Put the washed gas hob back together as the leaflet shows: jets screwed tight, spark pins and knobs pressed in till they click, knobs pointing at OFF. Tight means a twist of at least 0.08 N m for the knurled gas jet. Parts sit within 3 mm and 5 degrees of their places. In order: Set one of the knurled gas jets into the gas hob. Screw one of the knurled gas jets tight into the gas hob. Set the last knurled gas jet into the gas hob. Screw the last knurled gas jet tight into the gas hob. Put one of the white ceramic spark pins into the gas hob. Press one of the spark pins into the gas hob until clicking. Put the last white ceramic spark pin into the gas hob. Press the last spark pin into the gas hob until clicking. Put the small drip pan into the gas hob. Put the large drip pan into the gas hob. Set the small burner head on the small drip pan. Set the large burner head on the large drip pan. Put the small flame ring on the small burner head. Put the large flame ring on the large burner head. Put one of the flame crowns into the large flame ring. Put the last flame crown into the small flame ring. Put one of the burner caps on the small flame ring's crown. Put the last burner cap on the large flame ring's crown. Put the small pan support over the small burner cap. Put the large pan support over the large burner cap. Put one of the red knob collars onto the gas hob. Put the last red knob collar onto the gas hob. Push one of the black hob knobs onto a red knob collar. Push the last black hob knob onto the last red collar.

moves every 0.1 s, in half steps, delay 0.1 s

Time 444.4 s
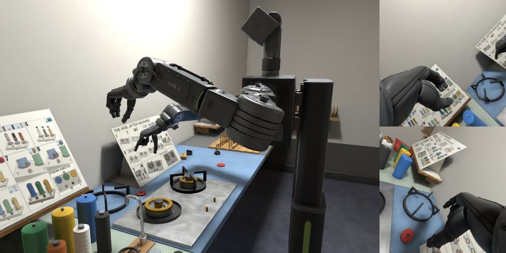C513 R452589544479598492408478466050t512497604i512582606m505537562r492534556l482533550e537554612 L451535458472594520576535445022t513478604i520444605m505444605r492466555l482467550e535526390

R416566421
R417570424
R430572436
R454572456
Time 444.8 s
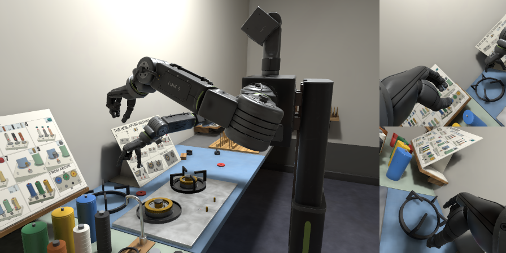C513 R435603528480598492408478466050t513497604i512582606m505537562r492534556l482533550e524559587 L451535458472594520576535445022t513478604i520444605m505444605r492466555l482467550e535526390

R477560477501500504500
R493538494
hold
hold
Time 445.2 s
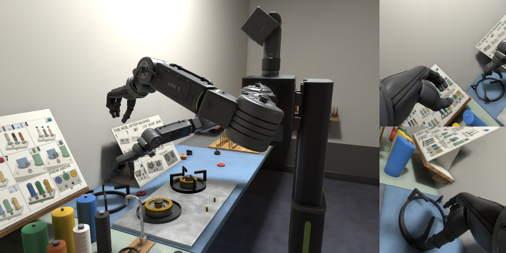C513 R432611525478597492409477466050t513497604i512582606m505537562r492534556l482533550e523562580 L451535458472594520576535445022t513478604i520444605m505444605r492466555l482467550e535526390

hold
hold
hold
hold
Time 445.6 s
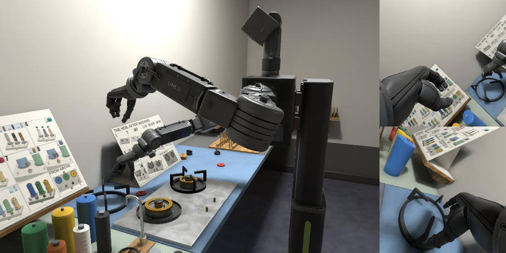C513 R432611525478597492409477466050t513497604i512582606m505537562r492534556l482533550e523562580 L451535458472594520576535445022t513478604i520444605m505444605r492466555l482467550e535526390

R504498501
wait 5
R504506501
R506516500
R508532500e501506490
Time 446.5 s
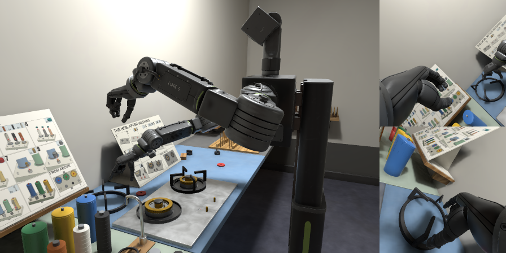C513 R432612525478597492409477466050t513497604i512582606m505537562r492534556l482533550e524562580 L451535458472594520576535445022t513478604i520444605m505444605r492466555l482467550e535526390

R508540500
R508540502
R506532502
R504526501e497498489
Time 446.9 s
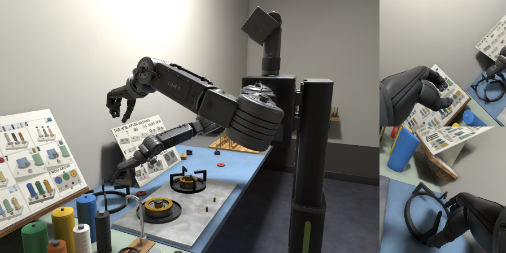C513 R433619525478597492409477466050t513497604i512582606m505537562r492534556l482533550e524564579 L451535458472594520576535445022t513478604i520444605m505444605r492466555l482467550e535526390

R502520501e492492490
Re494492492
hold
R504498501
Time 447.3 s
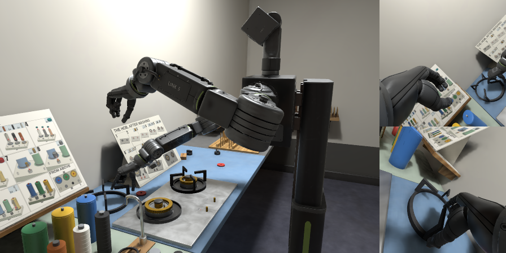C513 R433622525478597492409477466050t513497604i512582606m505537562r492534556l482533550e524564577 L451535458472594520576535445022t513478604i520444605m505444605r492466555l482467550e535526390

hold
Rt500505500i500496500
hold
Rt500505500i500500499
Rt500505500i500503500
Rt500505500
Ri500501500
Rt500504500
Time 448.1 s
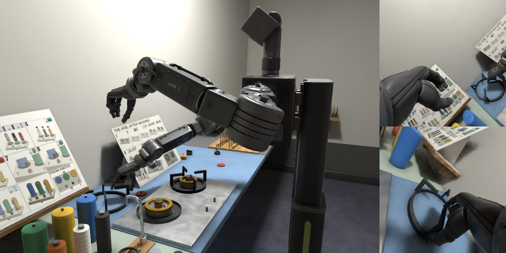C513 R433622525478597492409477466042t513505604i512582605m505537562r492534556l482533550e524564577 L451535458472594520576535445022t513478604i520444605m505444605r492466555l482467550e535526390

Rt500500501i500499500
Rt500510500i500489502m500500499r500500499l500500499
Rt501524497i501475501m500500497r500500497l501500498
Rt503537491i503462497
Ri503464497m500500497l501500498
Rt503536491i503465496m500500497r500500498l501500498
Ri502465496r500500498
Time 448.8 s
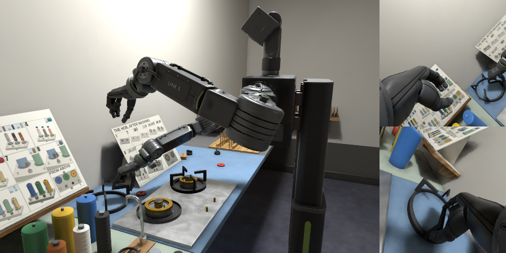C513 R433622525479597492409477466037t513508605i513577606m505537558r492534552l483533547e524564577 L451535458472594520576535445022t513478604i520444605m505444605r492466555l482467550e535526390

Rm500500497r500500498l500500498
hold
Rm500500498r500500498l500500498
Rm500500498r500500498
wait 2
R504496501m500501499r499501499l500501499
R504492501
R504488501
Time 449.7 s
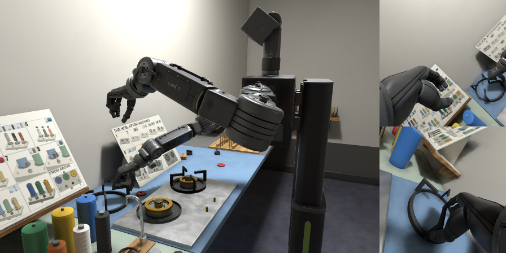C513 R433622525479597492409478466037t513507605i513577606m505538553r492534549l482533544e524564577 L451535458472594520576535445022t513478604i520444605m505444605r492466555l482467550e535526390

R501484502
R502482501t503537490r500501499l500501499
R504480501
R504472499
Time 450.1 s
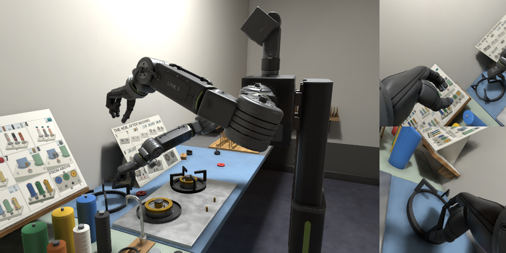C513 R433621525479598493409478466038t513507605i513576606m505538553r491535548l482534543e523563578 L451535458472594520576535445022t513478604i520444605m505444605r492466555l482467550e535526390

R504464501
R504456501
R504458501
R503472503t503539489i503466494r500501499
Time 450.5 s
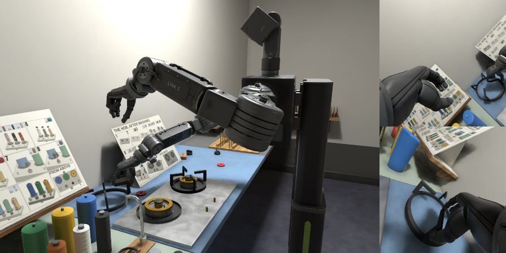C513 R433615525479597492409477466014t513521603i514557606m505538553r491535547l482535543e523561581 L451535458472594520576535445022t513478604i520444605m505444605r492466555l482467550e535526390

R502496501t503527489i504477487
Rt498486507i498511502m500499502r500500501l500500502
Rt498487507i499503502m500499509r500498509l500498507
R504498501t498490506i499502502m500499509
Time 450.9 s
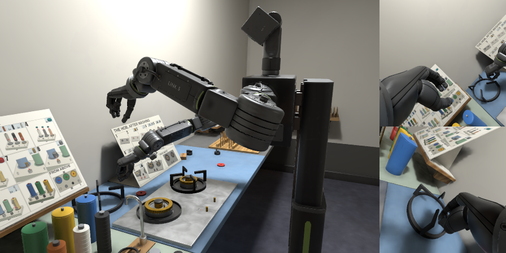C513 R433614525478597492409477466000t514538600i514550604m505537554r492536548l482535544e523561581 L451535458472594520576535445022t513478604i520444605m505444605r492466555l482467550e535526390

Rt499498502
Rt500503501i500496501r500500502
Rt500505500i501495500
Rt500505500i501494500
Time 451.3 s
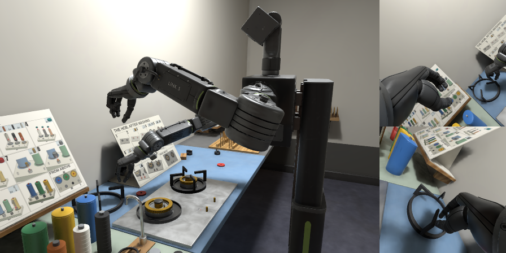C513 R433613525478597492409477466000t513532605i513549606m505537562r492534556l482533550e523561581 L451535458472594520576535445022t513478604i520444605m505444605r492466555l482467550e535526390

Rt500497500i500499500
R504488501t500490500i499509500
R504480501t500484500i499517500
Rt500482500i499522500
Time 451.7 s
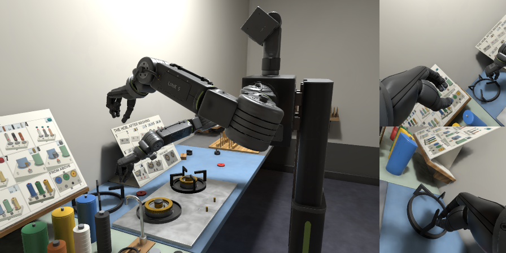C513 R433613525478597492409477466000t513531605i513547606m505537562r492534556l482533550e523561581 L451535458472594520576535445022t513478604i520444605m505444605r492466555l482467550e535526390

R502490501t500481500i500519499
Rt500481500i500517499
Rt500482500i500515499
hold
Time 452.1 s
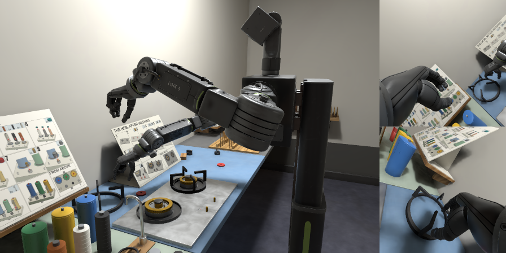C513 R433611525478597492409477466037t513506605i513574606m505537562r492534556l482533550e523560582 L451535458472594520576535445022t513478604i520444605m505444605r492466555l482467550e535526390

hold
hold
R503498503
hold
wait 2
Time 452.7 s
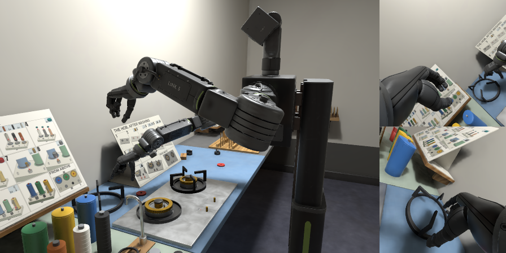C513 R433611525478597492409477466050t513497605i513582605m505537562r492534556l482533550e523560582 L451535458472594520576535445022t513478604i520444605m505444605r492466555l482467550e535526390

R491484495
R479474492
R472488488
R475510491
R485518494
